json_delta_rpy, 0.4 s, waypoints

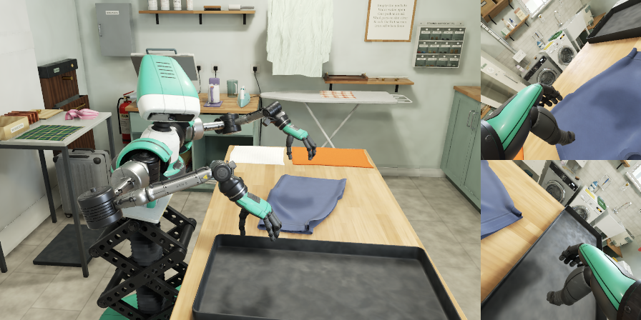R 453 -425 266, -1 0 -100, 100 -1 -1, 71, tips 15 4 124, 21 90 125, 4 90 126, -12 90 122, -28 90 109. L 604 108 300, 17 -7 -98, -89 42 -18, 71, tips 15 -4 125, 21 -90 125, 4 -89 125, -12 -90 122, -28 -92 108. Base. Camera 478 -1419 879, -7 93 -37, 100 8 0

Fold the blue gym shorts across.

{"right": {"position": {"x": -43.9, "y": -38.1, "z": -53.9}, "rotation": {"roll": -0.3, "pitch": 6.0, "yaw": 0.1}, "thumb": {"thumb_x": 0.1, "thumb_y": 0.1, "thumb_z": 0.0}, "middle": {"middle_x": 0.0, "middle_y": 0.1, "middle_z": 0.0}, "ring": {"ring_x": 0.0, "ring_y": 0.2, "ring_z": 0.0}, "little": {"little_x": -0.2, "little_y": 1.7, "little_z": -0.1}}, "left": {"position": {"x": -0.1, "y": -0.1, "z": 0.1}, "thumb": {"thumb_x": 0.0, "thumb_y": -0.2, "thumb_z": 0.0}, "index": {"index_x": -0.1, "index_y": -0.3, "index_z": -0.5}, "middle": {"middle_x": 0.4, "middle_y": 0.4, "middle_z": -0.5}, "little": {"little_x": 0.1, "little_y": -0.2, "little_z": 0.0}}, "base": {"forward": -0.1, "left": -0.2, "turn_left": 0.0}}
